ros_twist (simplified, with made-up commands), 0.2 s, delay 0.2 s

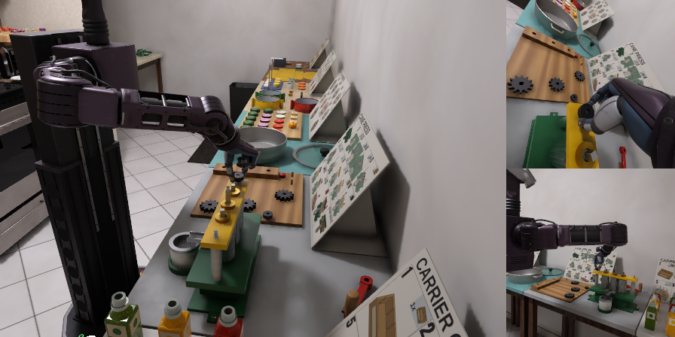R 531 -93 1017, -1 0 -100, 32 95 0, 14, tips 13 21 104, 14 57 105, 5 38 53, -9 35 47, -18 35 43. Base. Camera 863 -798 1408, -35 83 -43, 92 39 2

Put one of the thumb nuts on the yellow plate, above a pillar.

twist: {linear: {x: -0.003, y: 0.000, z: 0.001}, angular: {x: 0.00, y: 0.02, z: -1.39}}
gripper: {position: 0.000}
thumb: {thumb_x: 0.000, thumb_y: 0.000, thumb_z: 0.000}
index: {index_x: 0.000, index_y: 0.000, index_z: 0.000}
middle: {middle_x: 0.000, middle_y: 0.000, middle_z: 0.000}
ring: {ring_x: 0.000, ring_y: 0.000, ring_z: 0.000}
little: {little_x: 0.000, little_y: 0.000, little_z: 0.000}
cmd_vel: {linear: {x: 0.000, y: 0.000}, angular: {z: 0.00}}
